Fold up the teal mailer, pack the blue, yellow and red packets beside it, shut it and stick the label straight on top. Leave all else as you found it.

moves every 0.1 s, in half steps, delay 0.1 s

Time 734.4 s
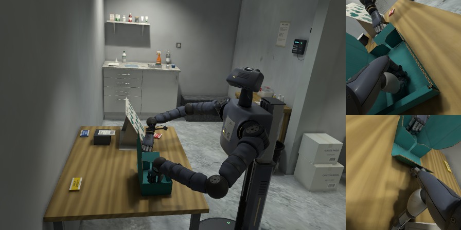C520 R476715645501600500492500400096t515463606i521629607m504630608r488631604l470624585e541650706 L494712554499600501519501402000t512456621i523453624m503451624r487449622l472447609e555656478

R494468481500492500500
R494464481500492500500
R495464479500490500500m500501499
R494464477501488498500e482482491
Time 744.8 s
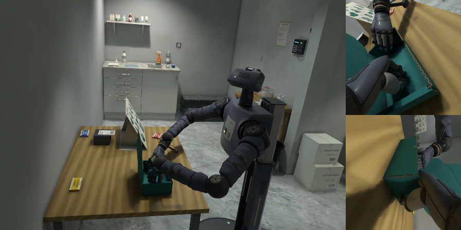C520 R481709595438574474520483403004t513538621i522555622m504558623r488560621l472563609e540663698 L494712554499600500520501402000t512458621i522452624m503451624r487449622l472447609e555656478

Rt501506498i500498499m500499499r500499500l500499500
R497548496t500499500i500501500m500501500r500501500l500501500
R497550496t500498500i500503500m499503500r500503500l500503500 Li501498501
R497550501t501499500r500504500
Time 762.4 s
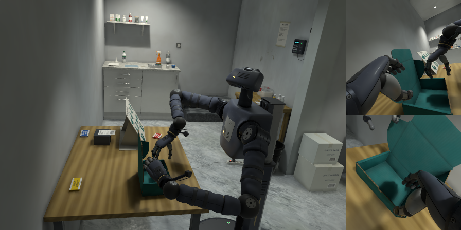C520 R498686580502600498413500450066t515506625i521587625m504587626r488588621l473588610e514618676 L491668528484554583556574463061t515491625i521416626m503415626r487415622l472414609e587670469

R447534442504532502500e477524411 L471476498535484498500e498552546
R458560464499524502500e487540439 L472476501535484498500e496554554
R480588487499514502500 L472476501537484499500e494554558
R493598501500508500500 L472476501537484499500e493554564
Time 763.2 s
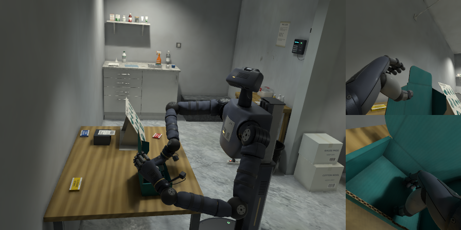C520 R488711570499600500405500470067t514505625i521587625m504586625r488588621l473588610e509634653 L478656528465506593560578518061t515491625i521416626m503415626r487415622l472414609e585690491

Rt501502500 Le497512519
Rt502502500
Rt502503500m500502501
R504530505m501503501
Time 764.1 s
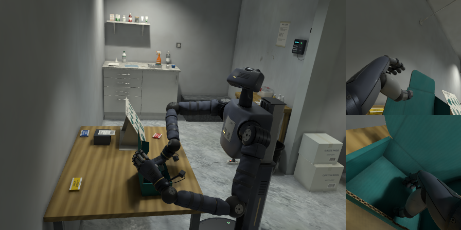C520 R488711570499600500405499470068t514505624i521588625m504587625r488588621l473588609e509634653 L477654528462500592559577524061t515491625i521416626m503415626r487415622l472414609e583693497

Rt504506501 L494504499
Rt504506501m501504501
Rm501504502 L491504513
Rt504506501 L486506540
Rt504507501 L481506553500500504500
Ri500499501 L482506547497500510500
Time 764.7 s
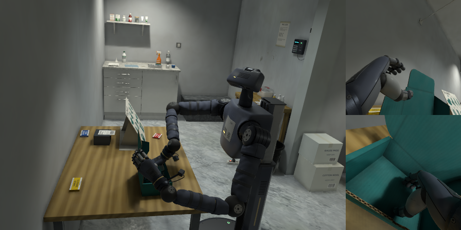C520 R488711570499600500405499470068t514505624i521588625m504587625r488588621l473588609e509634653 L476655532462500592559577524061t515491625i521416626m503415626r487415622l472414609e582694499

Rt505507501 L486508531492500519500
L491508513489500528500
Ri500499500m500504502 L493508501487500534500e471496521
Rt503505501i500502500m500502501 L492508498486500535500e468490513
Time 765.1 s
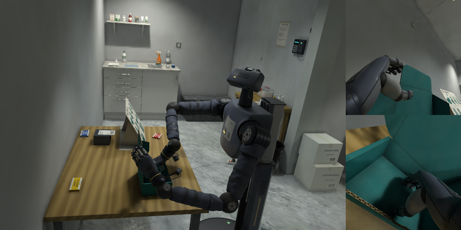C520 R488711570499600500405499470067t514505624i521588626m504587625r488588621l473589609e509634653 L474655540462499592548585520061t515491625i521416626m503415626r487415622l472414609e577696507

Rt501508500i500499500m500499500 L496506500486500535500
Rt501512500i500497500m500498500 L499506502487500534500
Rt502518499i500494500m500496500 L504506502485500533500
Rt502517499 L505506503485500533500
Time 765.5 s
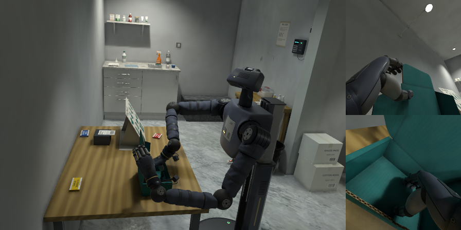C520 R488711570499600500405499470067t514505624i521588626m504587625r488588621l473589609e509634653 L475656540462499592524596511061t515491625i520415626m503415626r487415622l472414609e571694510

Rt502515500i500495500m500497500 L505508503485500533500i501501500
Rt502510500m500499500 L504508505487500534500
Rt501505500 L503510506486500535500t495500499
Rt501502500i501497500m500501500 L503514506484500534500t492500499i502503500
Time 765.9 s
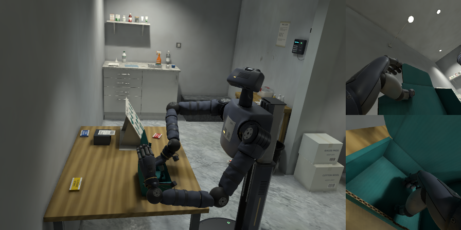C520 R488711570500600500405499470060t514511624i520587626m504585625r488588621l473589609e509634653 L477656540462499592500600501061t520490625i520414625m503415626r487415622l472414609e567692511

Rt501500500i501498500 L503518506484500534500t490501499
Rt501499501i501499500 L502522508484500534500t488502499i503505500
L501528507482498534500t487504499i503506500
Rt501498501m500502501 L501538507483498532500t487506499i503507500e485486490
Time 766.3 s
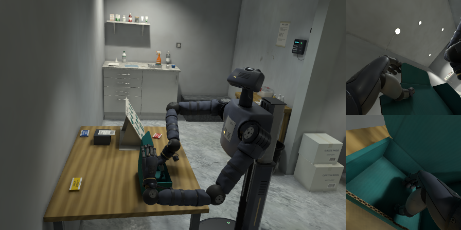C520 R488711570499600500405499470060t514511624i520586625m504585625r488588621l473589609e509634653 L480658541463498593475596492057t520486624i520412625m503415626r487415622l472414609e562689511

L497546505486500526500t489508499
Rt501497500i501500500 L495550504490500515500t491509499
L492552502495500504500t493510500i502506501
L490554502502500492500t494510500
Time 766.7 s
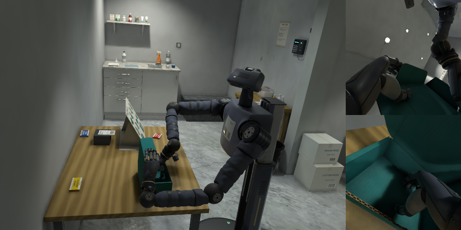C520 R488711570500600500405500470060t514511624i521586625m504585625r488588621l473589609e509634653 L481665542462499593458589484056t512486624i521415625m503415626r487415622l472414609e560687510

L488526501t496510500
L493476501496500498500t497509499i500507500
Rt501497501 L494450499498500499500t498507499m501501499
Ri500501500 L493458496505500487500t503495500i499502499m501501499r500505500l500505500
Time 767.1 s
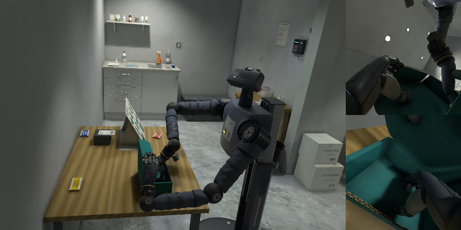C520 R488711570499600500405499470060t514510624i521586625m504584625r488588621l473589609e509634653 L481668542462499593460590484064t511495624i523417626m503415626r487415622l472414609e560687511

L488476496510500473500t505484500i499503499m500503499
L488480496512500468500t505477499i499506499m500505499e522514496
L492484485514500469500t502500500i499497500m500499500r500496500l501498500
L497486467513500471500
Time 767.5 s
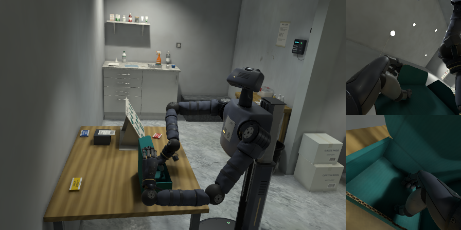C520 R488711570500600500405500470060t514510624i521586625m504584625r488588621l473589609e509634653 L480660542462500593474596490049t514483624i521420625m504418625r487420622l472418609e563689511

L502490449513498471500t500511501i500494501r500496500
L504492437512498470500l500498500
L505500439511498467500l499497500
L501508455508496464500l499498500
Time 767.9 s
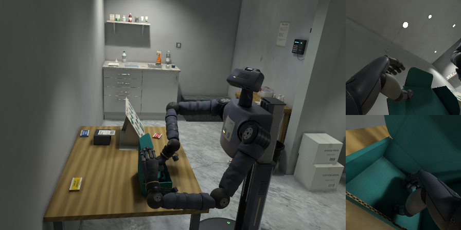C520 R488711570500600500405500470060t514510624i521586625m504584625r488588621l473589609e509634653 L481657532462500592496600498060t515490624i521415626m504416625r487415622l473415609e569691506

L496516469506492463500i500501500
L495516470505492462500e547508471
L497516471505492462500e548502465
L497516471506492460500
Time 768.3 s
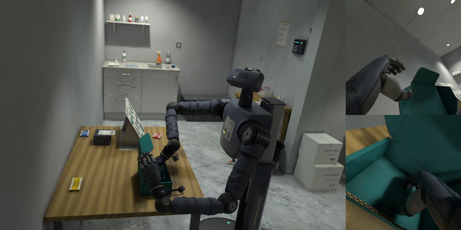C520 R488711570500600500405500470060t514510624i521586625m504584625r488588621l473589609e509634653 L481659524459506591522597504060t515491624i521416626m504416625r487415622l472413609e577693501

L496518473506492460500
L496518473505492462500
L496518473505492462500
L494516472505492462500
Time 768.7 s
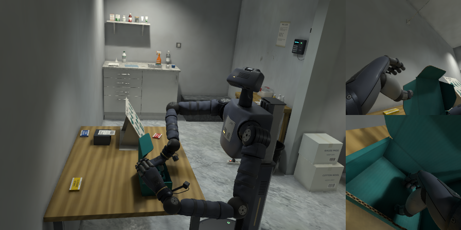C520 R488711570500600500405500470060t514510624i521586625m504584625r488588621l473589609e509634653 L481663518457515589549587509060t515491624i521416626m504416625r487415622l472413609e587692493

L494516472505492462500
L494516472505492462500e534462441
L494516474503492461500e531454437
L491518479504492459500e523450440
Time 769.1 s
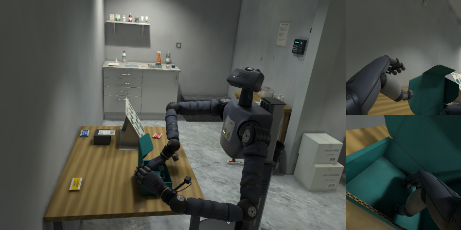C520 R488711570500600500405500470060t514510624i521586625m504584625r488588621l473589609e509634653 L481666513457524587570569515060t515491624i521416626m504416625r487415622l472413609e594686483

L484520487506492460500e511446445
L476520494505492462500
L471522498503492461500
L470522500503492461500
